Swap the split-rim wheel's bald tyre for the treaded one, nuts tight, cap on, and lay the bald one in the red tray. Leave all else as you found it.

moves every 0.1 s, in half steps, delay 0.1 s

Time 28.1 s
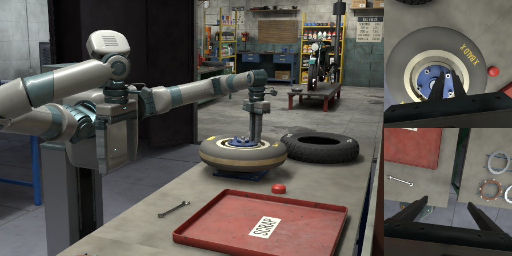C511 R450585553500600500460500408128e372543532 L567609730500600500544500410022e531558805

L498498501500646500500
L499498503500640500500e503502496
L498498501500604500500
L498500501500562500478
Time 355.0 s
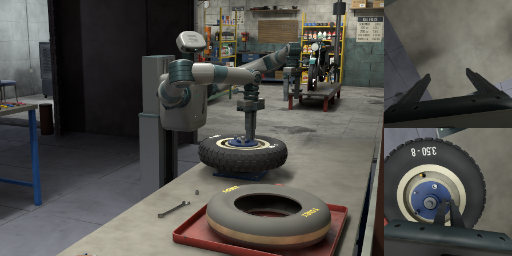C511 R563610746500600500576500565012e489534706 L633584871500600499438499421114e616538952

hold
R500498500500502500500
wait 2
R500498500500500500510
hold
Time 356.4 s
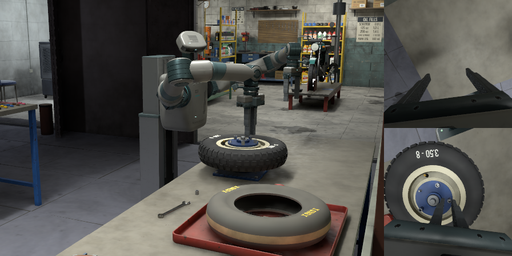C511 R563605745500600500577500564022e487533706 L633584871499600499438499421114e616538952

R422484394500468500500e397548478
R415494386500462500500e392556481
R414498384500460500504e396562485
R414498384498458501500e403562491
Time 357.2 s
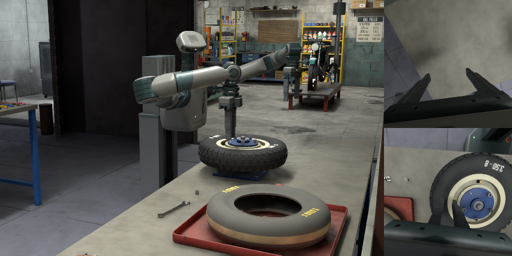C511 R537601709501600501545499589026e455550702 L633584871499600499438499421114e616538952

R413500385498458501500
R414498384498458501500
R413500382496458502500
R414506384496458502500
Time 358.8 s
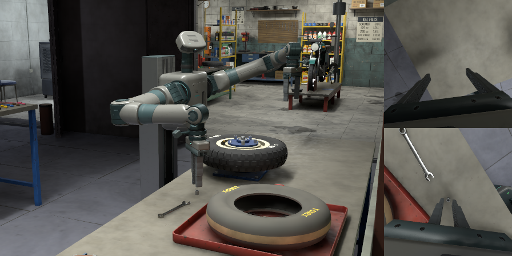C511 R505636664500600500464501593026e430573707 L633584870500600499438499421114e616538952

hold
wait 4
R501494502
hold
hold
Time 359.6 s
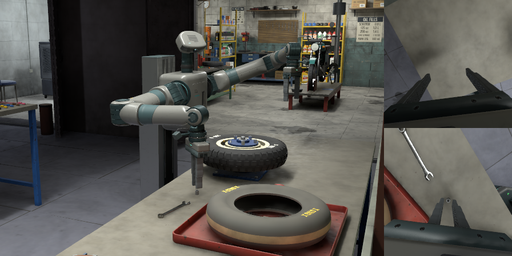C511 R505636664500600500464500593026e430573707 L633584870500600499438499421114e616538952

hold
hold
R498514505
R498530505
R496540506
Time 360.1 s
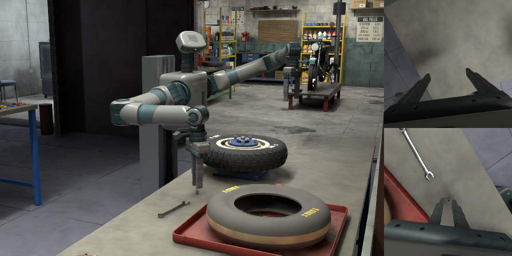C511 R505637664500600500464500593026e431573707 L633584871500600499438499421114e616538952

R497538504
R497526504
R499512503
hold
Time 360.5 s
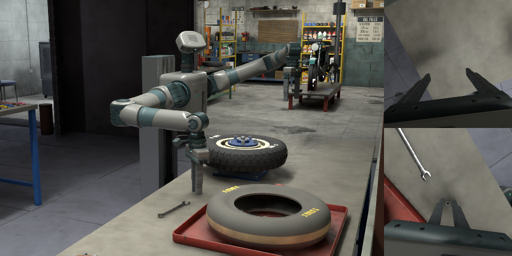C511 R504643665500600500464500593026e430573707 L633584870500600499438499421114e616538952

hold
hold
R499496503500498500474
hold
hold
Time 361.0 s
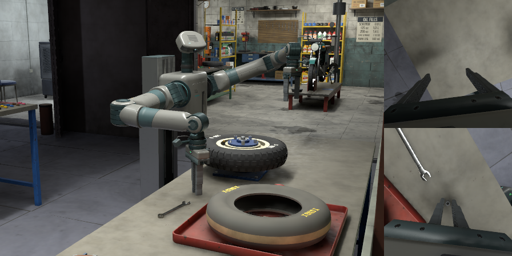C511 R504644665500600500464500593012e430573707 L633584870500600499438499421114e616538952

hold
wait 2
R498478501500494500500
R498456501500484500500
R501424502499472498500
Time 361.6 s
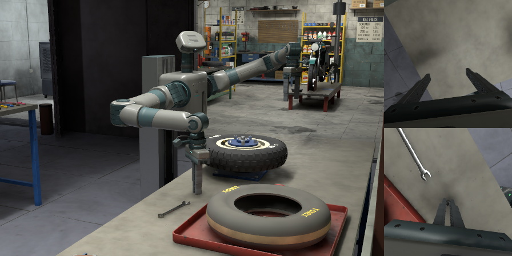C511 R504643665500600500462500593012e430573707 L633584870500600499438499421114e616538952

R499402503498460501500
R499384503498454501500
R500374504498450501500
R503370510500450500500
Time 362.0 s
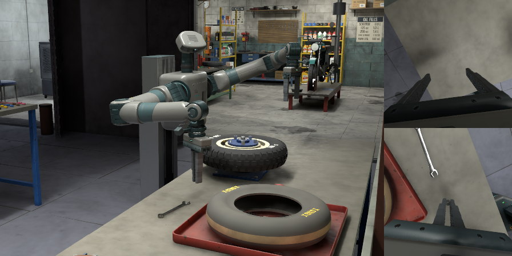C511 R505630665501600500446501584012e430572707 L633584870500600499438499421114e616538952

R508372521501450502500
R517384543501450502500
R530400563501450502500
R542424586500450500500
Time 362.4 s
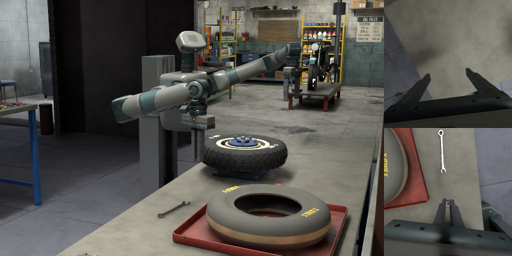C511 R506610667501600500425501567012e434569705 L633584870500600499438499421114e616538952

R549450601500450500500
R554472611500450500500
R557486617501450502500e528472493 Le501502497
R560494618503450501500
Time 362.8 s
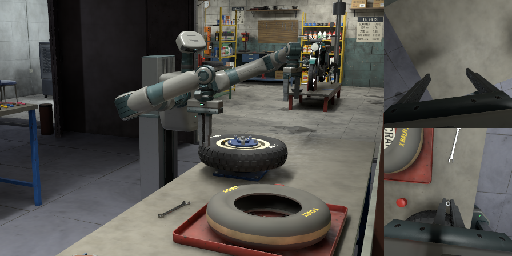C511 R512601679500600499412501547012e437565704 L633584871500600499438499421114e616538952

R562498621503448501500
R562498626502446499500
R560498622502448499500
R559500620502450499500
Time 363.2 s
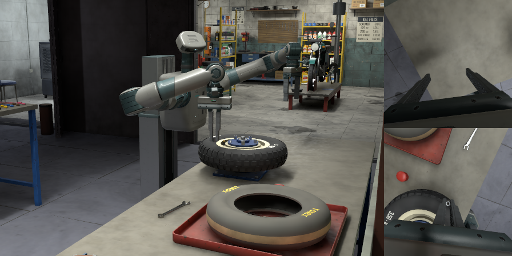C511 R523600699500600499401500517012e443560703 L633584870500600499438499421114e616538951

R559500620502450499500e563452492
R561500619502450499500e569446494
R557500617502450499500e572444497
R549506601502450499500
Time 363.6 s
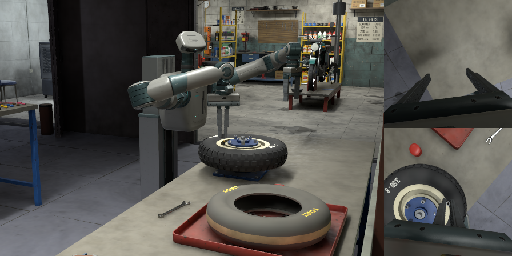C511 R531600715500600499400500493012e452554702 L633584870500600500438499421114e617538951

R540512583502452499500
R526522556502458499500
R515530535502466499500
R507524519
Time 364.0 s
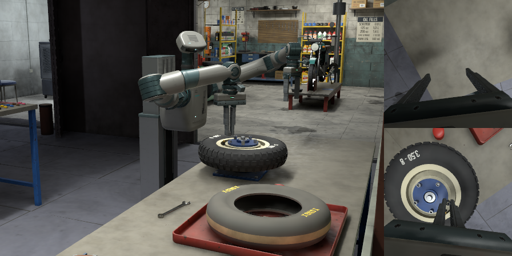C511 R540602731500600499407500464012e461547701 L633584871500600499438499421114e617538951

R502514508
R502504504500496500500
hold
hold
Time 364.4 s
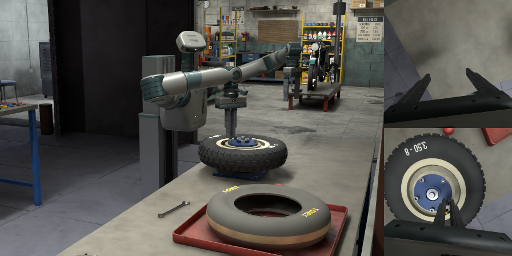C511 R541605733500600500410500456012e462548701 L633584871500600499438499421114e616538952

R498498501
hold
hold
R498498501
R498500501
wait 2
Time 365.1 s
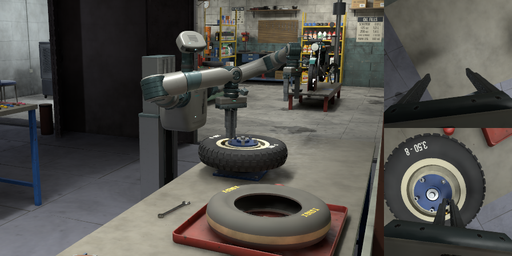C511 R541605733500600500411500455012e463548701 L633584871500600499438499421114e616538952

R498498501
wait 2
R498498501
R500500500
R500506500
R500510500
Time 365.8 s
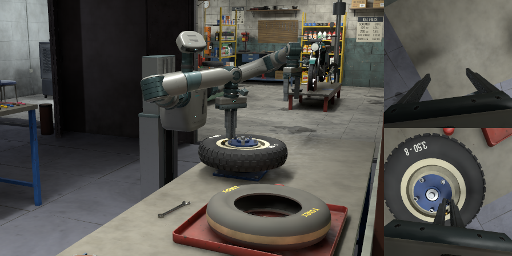C511 R541606733500600500411500455012e462548701 L633584871500600499438499421114e616538952

R498514501
R498514501
hold
R499504503500508500500
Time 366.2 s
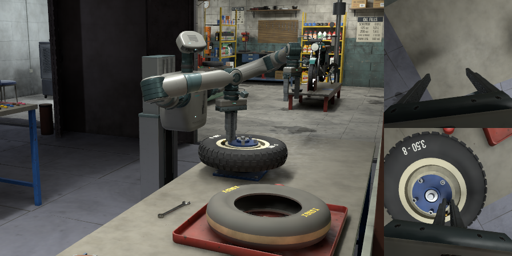C511 R541608733500600500411500455012e462549701 L633584871500600499438499421114e616538952

R498500501500542500500
R498498501500584500500e501490502
R498498501500616500500
R498498501500632500500
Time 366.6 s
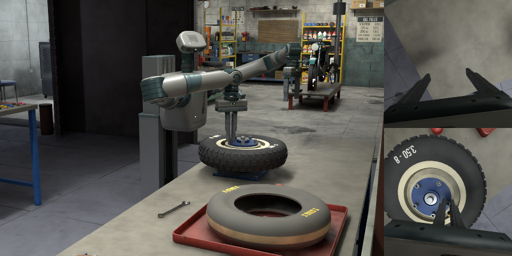C511 R541608733500600500402500479012e462549701 L633584871500600499438499421114e616538952

R498498501500638500500
R498498501500640500500e501490502
R498498501500640500500
R498498501500640500500
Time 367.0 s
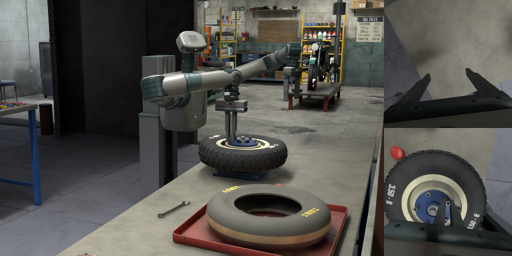C511 R541608733500600500414500551012e462548701 L633584871500600499438499421114e616538952

R498498501500640500500
R496498502500640500500e504490503
R496498502500640500500
R496498502498640501500
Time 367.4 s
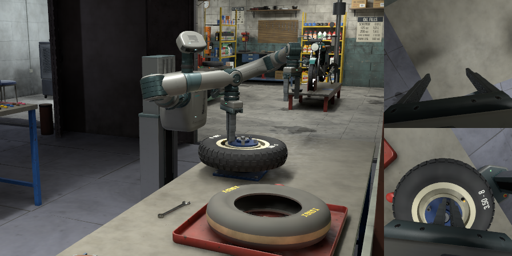C511 R541608733500600500473500596012e462547701 L633584871500600499438499421114e616538952

R496498502500640500500e504490503
R496498502500640500500
R496498502500642500500
R496498502500640500500e504488503
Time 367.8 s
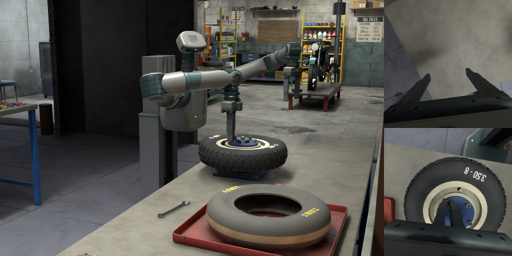C511 R541608733501600500548500588012e461546702 L633584871499600499438499421114e616538952

R496498502500640500500
R496498502500640500500
R496498502500640500500e504488503
R496498502500640500500
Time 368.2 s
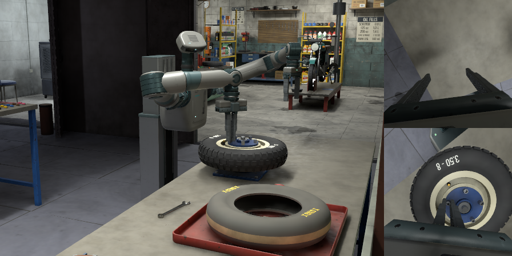C511 R541609733500600500592500539012e461545702 L633584871500600499438499421114e616538952

R496498502500640500500
R496498502502634499500e502490504
R496498502502600499500
hold
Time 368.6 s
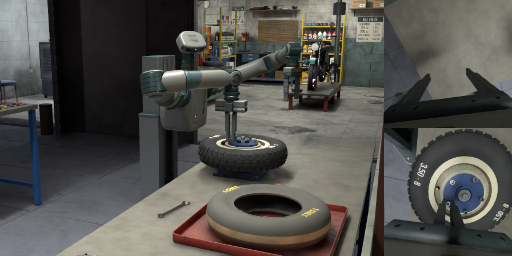C511 R541609733500600500591500458012e461544702 L633584871499600499438499421114e616538952

hold
hold
hold
hold
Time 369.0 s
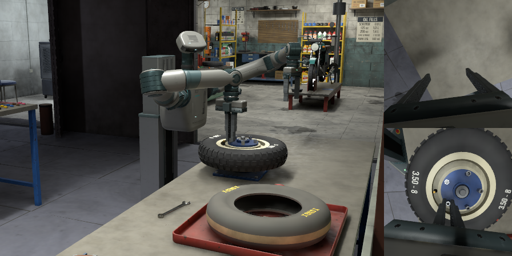C511 R541609733500600500582500443012e461543702 L633584871499600499438499421114e616538952

R497498504500498500510
R497498504500490500500
R499498503500452500500
R498500501500410500500
R500500500500378500500e506504499
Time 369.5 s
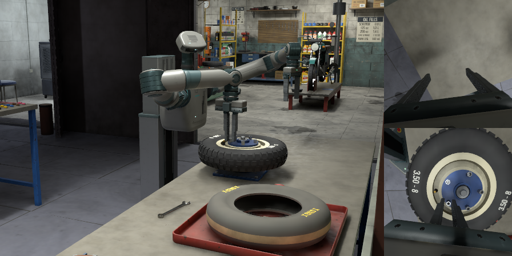C511 R541608733500600500586500448022e461543702 L633584871500600499438499421114e616538952

R498498501500362500500
R499498503500356500500
R499498503500354500500e505508497
R499498503500354500500
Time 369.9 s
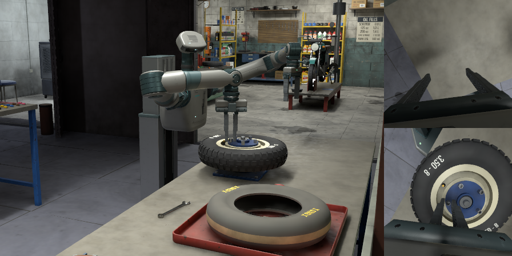C511 R541609733500600500600500505022e461544702 L633584871500600499438499421114e616538951

R498498501500352500500e506504499
R498498501500352500500
R498498501500352500500
R498498501500354500500e504504498
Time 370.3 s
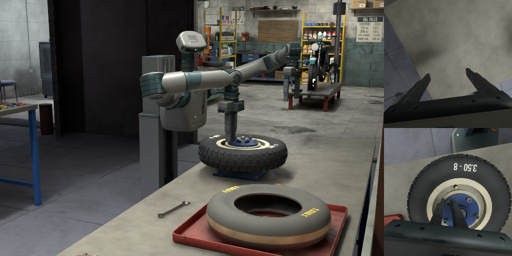C511 R541609733500600500558500582022e462546702 L633584871500600499438499421114e616538952

R499498503500354500500
R499496503499354498500
R499498503500352500500e504504498
R498498501500352500500
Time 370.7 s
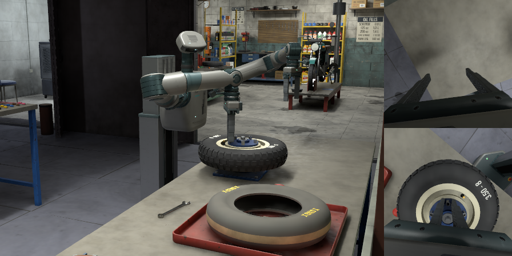C511 R541609733500600500482500598022e462547701 L633584871500600499438499421114e616538952

R498498501500352500500
R499498503500352500500e504504498
R498498501500354500500
R498498501500354500500
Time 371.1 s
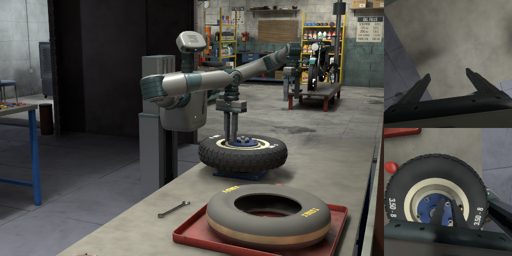C511 R541609733500600500417500555022e462548701 L633584871500600499438499421114e616538952

R498498501500354500500
R499498503500352500500e506504499
R499498503500352500500
R499498503500352500500
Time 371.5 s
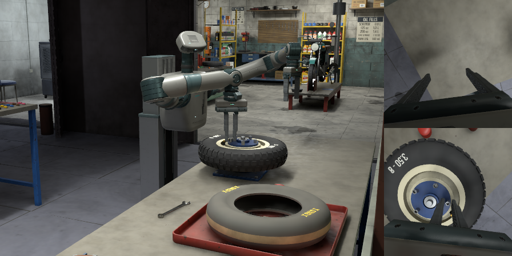C511 R541609733500600500402500479022e462550701 L633584871500600499438499421114e616538952

R498498501500354500500e504504498
R498498501500354500500
R498498501500360500500
R498498501500396500500
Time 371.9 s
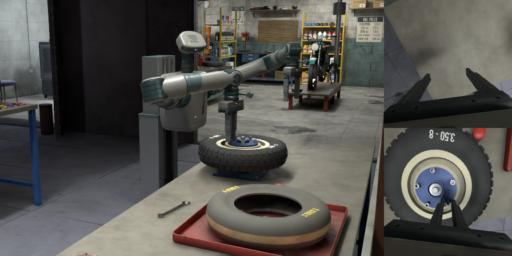C511 R541609733500600500447500415022e462550701 L633584871500600499438499421114e616538951

R498498501499438498478
hold
R499498503499496498500
R498498501498540501500e505490502
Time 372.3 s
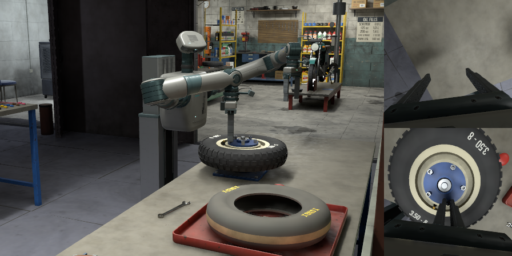C511 R541609733500600500489500401012e462551700 L633584871500600499438499421114e616538952

R498498501500586500500
R498498501500622500500
R498498501500640500500e501488502
R498498501500646500500
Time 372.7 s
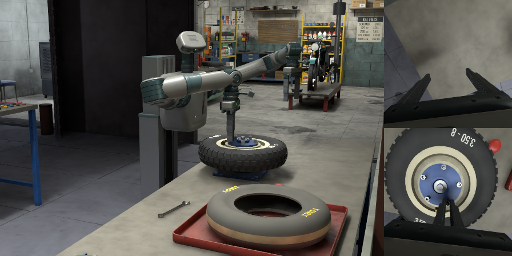C511 R541609733500600500457500410012e462551701 L633584871499600499438499421114e616538952

R498498501500648500500
R498498501500648500500
R498498501500648500500e504488503
R498498501500648500500
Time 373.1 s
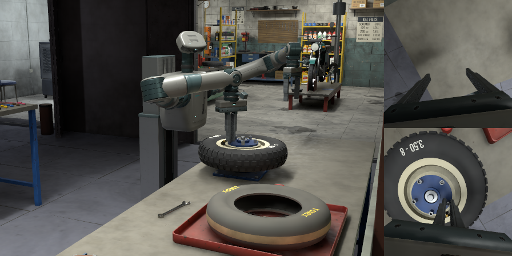C511 R541609733500600500405500467012e462550701 L633584871500600499438499421114e616538952

R498498501500648500500
R498498501500648500500
R497498499500648500500e501490502
R496498500500648500500
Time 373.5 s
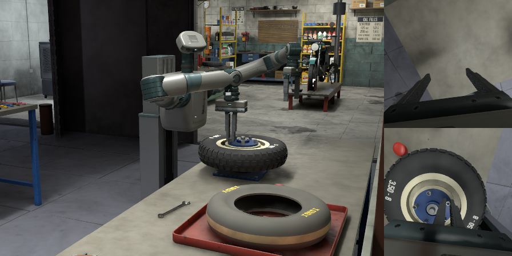C511 R541609733500600500411500546012e462548701 L633584871499600499438499421114e616538952

R496498500500648500500
R496498502500648500500e504488503
R496498502500648500500
R496498502500646500500
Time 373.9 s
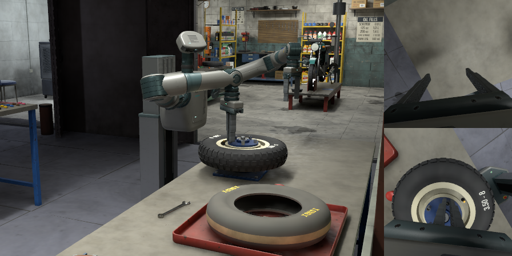C511 R541609733500600500471500596012e462547701 L633584871499600499438499421114e616538952

R496498502500646500500e501490502
R496498502500648500500
R496498502500648500500
R496498502500648500500e501490502
